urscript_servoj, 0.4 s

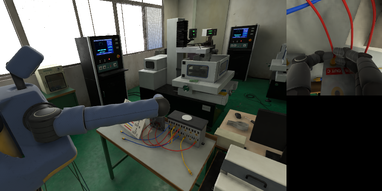R joints 87 33 -107 76 -62 4 42, 915 -220 908, 8 14 -99, -4 99 14, 1, tips 0 -15 159, 15 5 160, -15 13 162. Torso joints 837. Base. Camera -15 -938 1787, 67 63 -40, 66 -74 -7
servoj([1.5119, 0.5745, -1.8667, 1.3281, -1.0874, 0.0693, 0.7353])
rq_move(253)
set_thumb([0.000, -0.015, 0.159])
set_index([0.015, 0.005, 0.160])
set_middle([-0.015, 0.013, 0.162])
set_torso([0.837])
set_base([0.000, 0.000, 0.0000])

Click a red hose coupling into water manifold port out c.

servoj([1.5192, 0.5487, -1.8858, 1.2769, -1.0728, 0.0946, 0.7186])
rq_move(255)
set_thumb([0.000, 0.000, 0.150])
set_index([0.015, -0.004, 0.154])
set_middle([-0.015, -0.002, 0.154])
set_base([0.000, 0.000, 0.0004])
